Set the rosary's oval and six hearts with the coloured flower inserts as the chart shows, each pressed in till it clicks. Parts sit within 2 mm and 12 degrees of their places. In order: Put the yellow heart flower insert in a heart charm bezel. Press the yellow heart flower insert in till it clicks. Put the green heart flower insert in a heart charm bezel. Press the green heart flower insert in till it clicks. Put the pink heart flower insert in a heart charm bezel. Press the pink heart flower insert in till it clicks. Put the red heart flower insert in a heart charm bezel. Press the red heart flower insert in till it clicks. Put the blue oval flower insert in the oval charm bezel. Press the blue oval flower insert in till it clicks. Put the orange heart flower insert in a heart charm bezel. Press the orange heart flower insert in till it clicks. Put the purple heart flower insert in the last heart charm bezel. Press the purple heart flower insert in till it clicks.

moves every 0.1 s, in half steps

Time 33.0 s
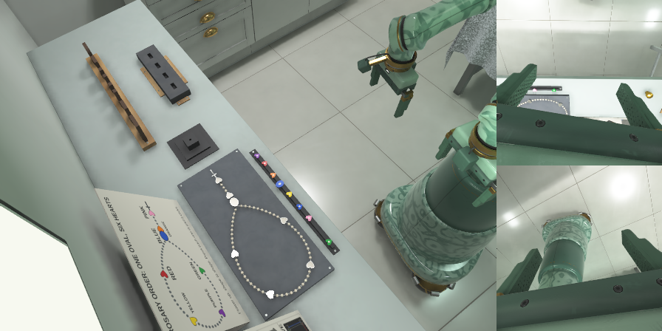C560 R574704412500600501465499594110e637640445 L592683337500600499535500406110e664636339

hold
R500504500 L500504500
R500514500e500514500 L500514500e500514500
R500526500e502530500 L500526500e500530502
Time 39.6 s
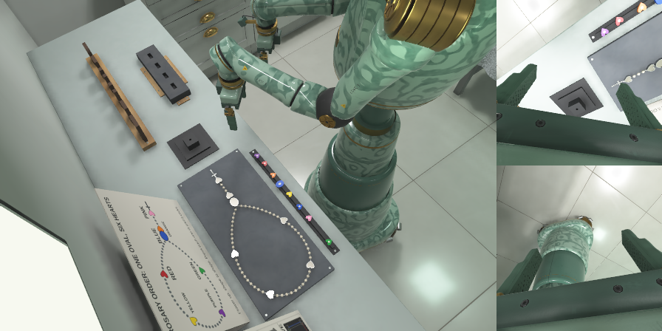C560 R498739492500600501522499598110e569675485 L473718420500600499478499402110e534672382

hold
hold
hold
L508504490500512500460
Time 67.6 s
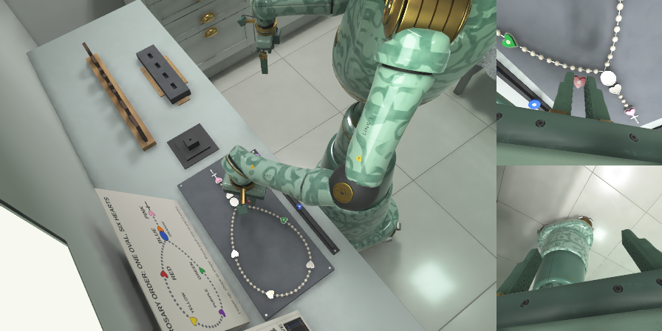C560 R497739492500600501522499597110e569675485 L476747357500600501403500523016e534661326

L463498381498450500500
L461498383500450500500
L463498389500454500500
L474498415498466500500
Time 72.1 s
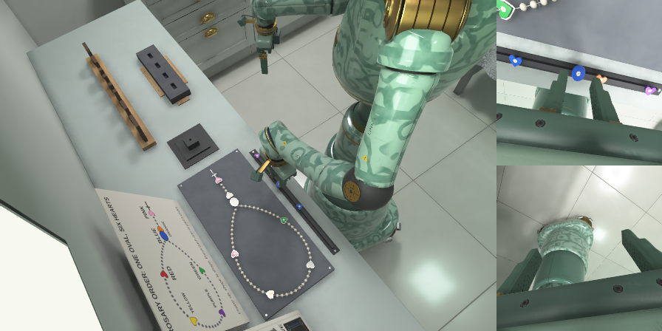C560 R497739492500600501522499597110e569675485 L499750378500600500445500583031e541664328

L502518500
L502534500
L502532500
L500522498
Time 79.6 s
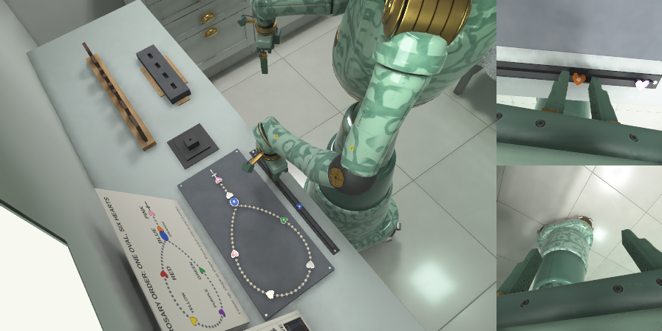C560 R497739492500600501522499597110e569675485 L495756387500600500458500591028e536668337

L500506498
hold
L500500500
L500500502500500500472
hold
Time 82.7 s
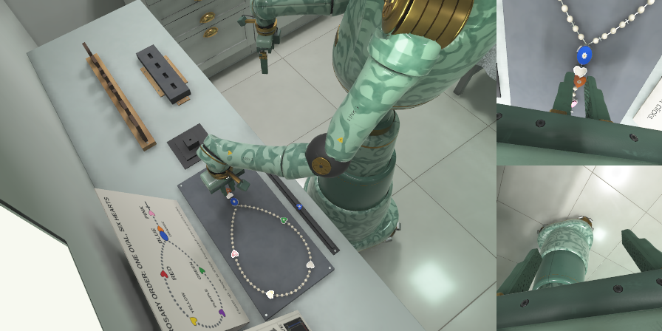C560 R497739492500600501522499597110e569675485 L462750371501600500416501445016e525668348

L500536498
L500524500
L500518500
L502518500
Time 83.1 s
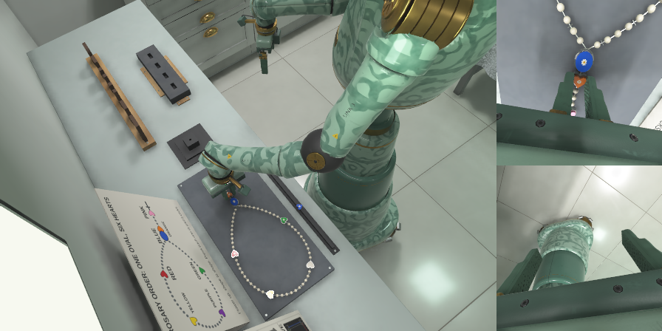C560 R497739492500600501522499597110e569675485 L462755371500600501416501445016e523667351

L502518500
L504520497
L504520497
L504516497
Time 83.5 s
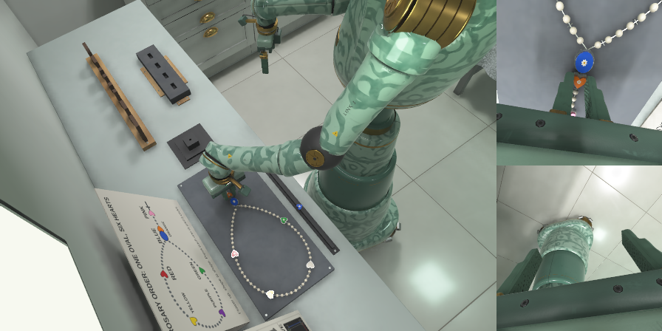C560 R498739493500600501522499597110e569675485 L461756371500600500416500445016e522667352

L502508500
L502498500500500500510
L502494500500500500505
hold
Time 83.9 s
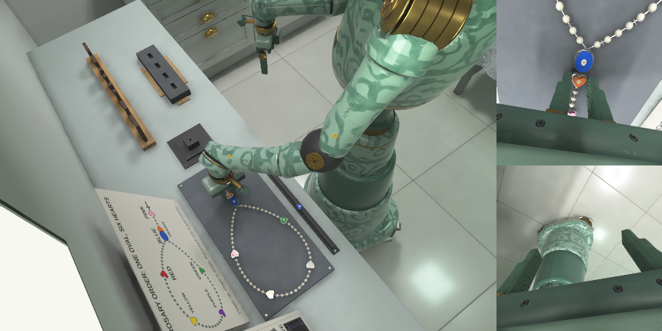C560 R497739492500600501522499597110e569675485 L461755371500600500416500445021e523667351

hold
hold
hold
L500490500500500500507
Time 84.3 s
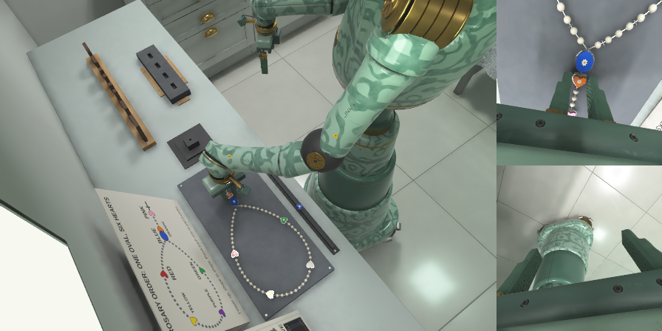C560 R497739492500600501522499597110e569675485 L462755371500600500416500445021e523667351

L502482502500502500500
L508476509500512500500
L514476522500526500500
L526482542500550500500
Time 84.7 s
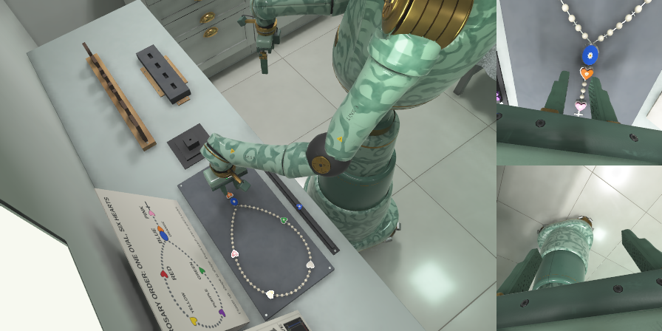C560 R497739492500600501522499597110e569675485 L464750374500600500409500458028e526668349

L536488558500572500500
L541494565500584500500
L543496567502584500500
L543498567502584500500
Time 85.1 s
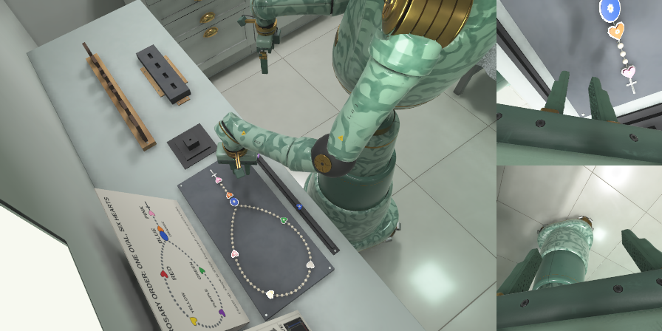C560 R497739492500600501522499597110e569675485 L473749388500600500402500519028e528669349

L543500567500582500500
L541500567500582500500
L541500565500580500500
L532502549502562500500
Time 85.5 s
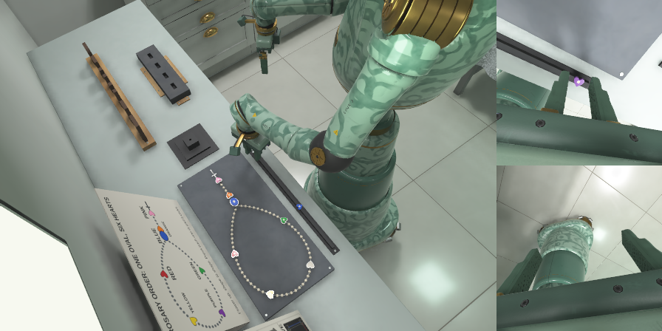C560 R497739492500600501522499597110e569675485 L482749402500600500430500572028e528670352

L518504529502536500500
L509504513500516500500
hold
hold
hold
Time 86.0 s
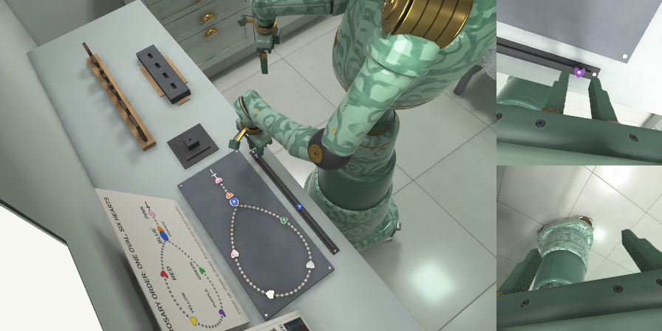C560 R497739492500600501522499597110e569675485 L483750405500600500439500579028e527670353

L500516500
L500532500
L500532500
L500522500
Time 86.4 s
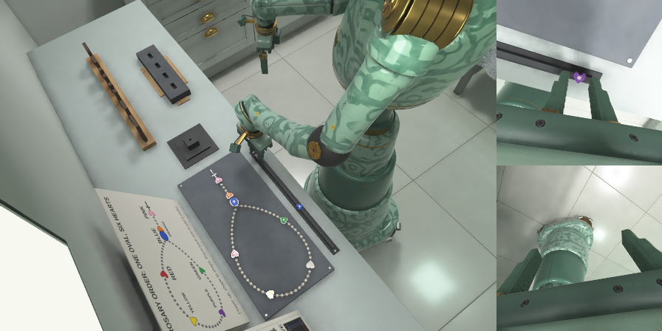C560 R497739492500600501522499597110e569675485 L483755405500600500438500579028e527670356

L500512500
L500506500
hold
hold
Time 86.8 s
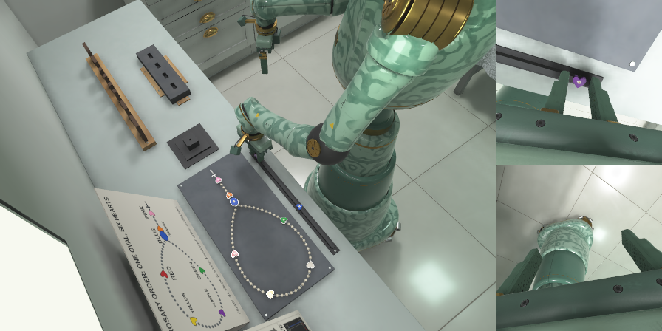C560 R497739492500600501522499597110e569675485 L483757405500600500438500579028e527670357

L500500500500500500472
hold
hold
hold
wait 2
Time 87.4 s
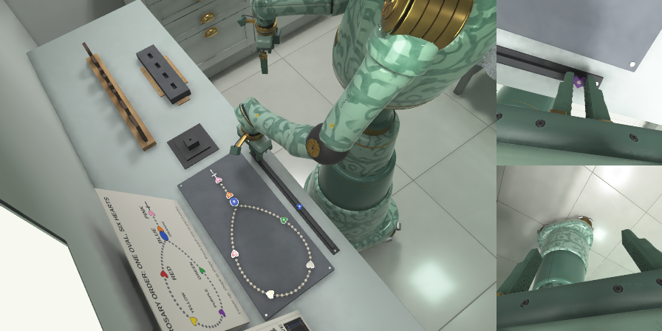C560 R497739492500600501522499597110e569675485 L483757405500600500438500579016e527670357

L502486500
L502470498
L507462482500496500500
L515464461500490498500
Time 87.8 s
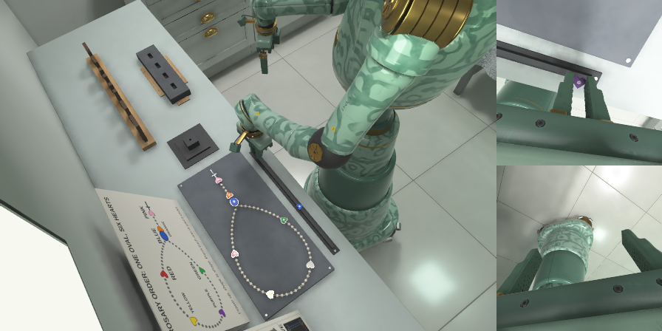C560 R497739492500600501522499597110e569675485 L484752403499600500438500578016e528670353

L530472423500482498500
L542482390500474498500e555486402
L549490375500470500500
L547496375500470500500
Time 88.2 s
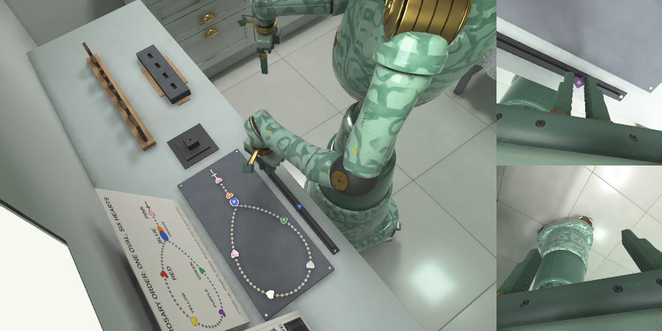C560 R497739492500600501522499597110e569675485 L492747383500600500425500566016e538667333

L547498375500470498500
L547498375500470498500
L547498375500470500500
L548500377500470500500
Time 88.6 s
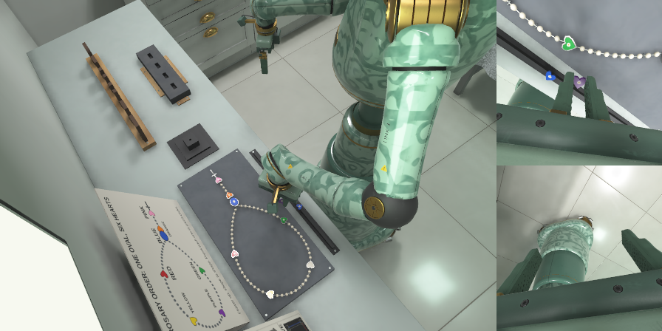C560 R497739492500600501522499597110e569675485 L502746356500600500412500548016e548655314

L547500375500470500500e539434436
L547500375500470500500
L548500377498470498500
L545498382498472498500
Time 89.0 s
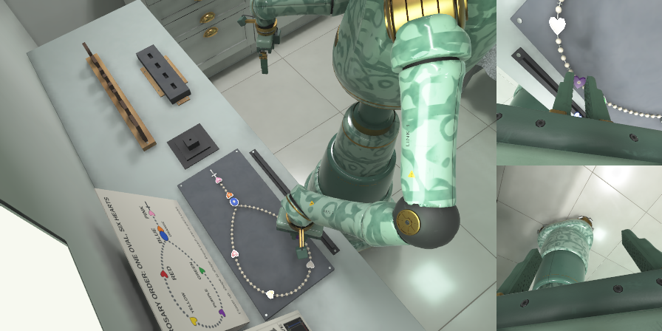C560 R497739492500600501522499597110e569675485 L512747329500600500404500527016e554640301

L534498410500478500500
L520500445500488500500
L509500474
L505500493500498500500
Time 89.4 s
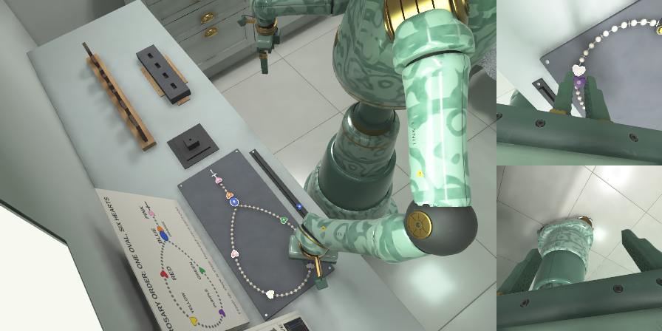C560 R497739492500600501522499597110e569675485 L517746315500600500401500516016e555633297

hold
hold
L498518502
L498536502500502500500
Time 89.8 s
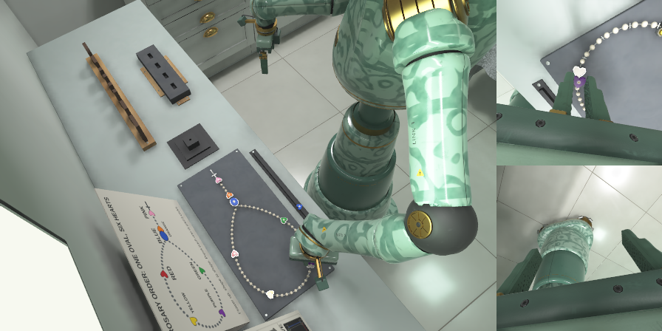C560 R497739492500600501522499597110e569675485 L517748315500600500401500515016e555634297

L498536502
L500526502
L502520500
L500518500
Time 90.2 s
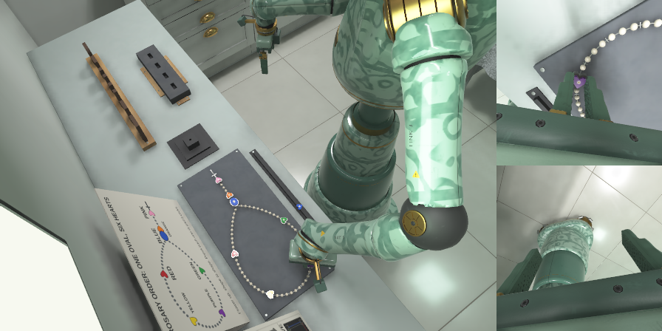C560 R497739492500600501522499597110e569675485 L517755315500600501401500516016e556641301

L500518500
L500520500
L500520498
L500516498500500500500
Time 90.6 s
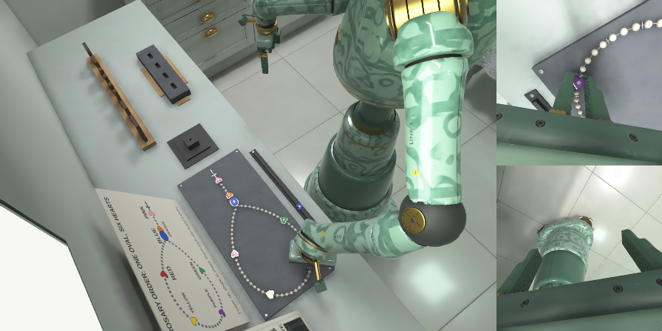C560 R498739493500600501522499597110e569675485 L517756315500600500401500516016e556642302

L500506500
L500496500500500500510
L500494500500500500505e506498499
hold
